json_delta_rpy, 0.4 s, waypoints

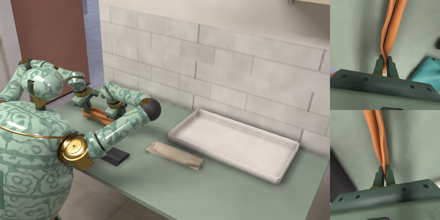R 546 -97 72, 29 2 -96, 96 5 29, 7. L 535 112 74, 30 3 -95, -95 -5 -30, 11. Base. Camera -521 -1063 972, 72 48 -50, 56 -83 2

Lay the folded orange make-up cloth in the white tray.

{"right": {"position": {"x": 53.9, "y": -0.9, "z": 60.8}, "rotation": {"roll": 0.1, "pitch": -7.6, "yaw": -3.2}}, "left": {"position": {"x": 65.6, "y": -0.6, "z": 60.9}, "rotation": {"roll": 0.3, "pitch": -7.6, "yaw": -2.7}, "grip": 0.08}}
